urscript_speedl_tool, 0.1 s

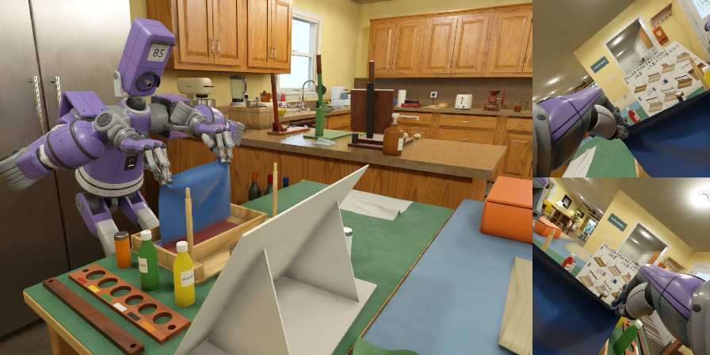R -247 231 827, 40 86 -30, 68 -50 -53, 0, tips 13 40 125, 25 49 125, 6 51 126, -11 43 56. L -118 214 994, 39 87 -30, -69 50 53, 0, tips 14 -40 126, 25 -48 125, 7 -49 126, -10 -43 56. Base. Camera 424, 0 26 97, 100 -1 0

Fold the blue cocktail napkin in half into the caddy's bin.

speedl(in_tool([0.001, 0.015, 0.067, 0.00, 0.00, 0.00]), a=5) # right
rq_move(255) # right
set_thumb([0.000, 0.000, 0.000]) # right
set_index([0.000, 0.000, 0.000]) # right
set_middle([0.000, 0.000, 0.000]) # right
set_ring([0.000, 0.000, 0.000]) # right
speedl(in_tool([0.008, -0.016, 0.067, 0.00, 0.00, 0.00]), a=5) # left
rq_move(255) # left
set_thumb([0.000, 0.000, 0.000]) # left
set_index([0.000, 0.000, 0.000]) # left
set_middle([0.000, 0.000, 0.000]) # left
set_ring([0.000, 0.000, 0.000]) # left
set_base([0.000, 0.000, 0.00])
